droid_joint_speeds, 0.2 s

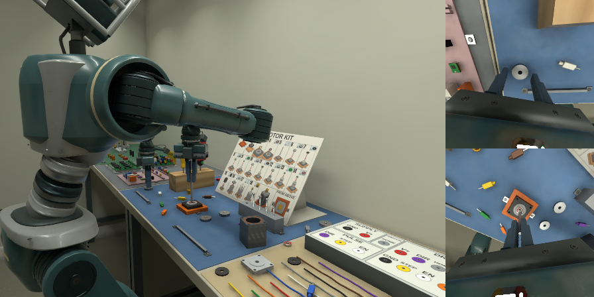R joints 77 21 -88 107 78 -92 56, 379 -27 112, -1 -1 -100, 50 -86 1, 7. L joints 68 61 -90 108 73 -75 19, 408 284 30, 1 0 -100, -50 -87 0, 49. Torso joints 391. Base. Camera -302 -791 386, 73 66 -16, 67 -74 1

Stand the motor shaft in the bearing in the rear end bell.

[-0.05, -0.01, -0.04, -0.02, -0.06, 0.04, -0.01, 1.00, -0.08, -0.05, -0.03, -0.07, -0.07, 0.09, 0.00, 0.56, 0.000, 0.000, 0.000, 0.00]
